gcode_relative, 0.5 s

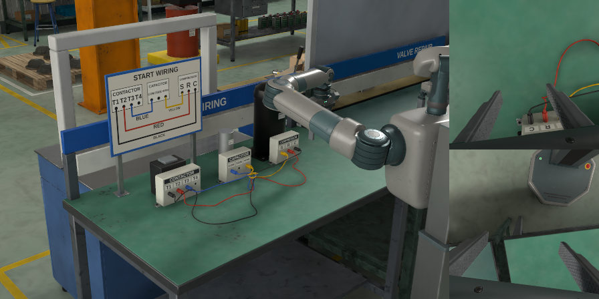R 342 -280 256, 0 0 -100, 0 100 0, 128. L 645 46 153, 1 0 -100, -27 96 0, 80. Base. Camera -1347 1407 1066, 84 -39 -38, -42 -91 0

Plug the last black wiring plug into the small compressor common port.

T2 G91 G1 X-13.7 Y-3.9 Z7.1
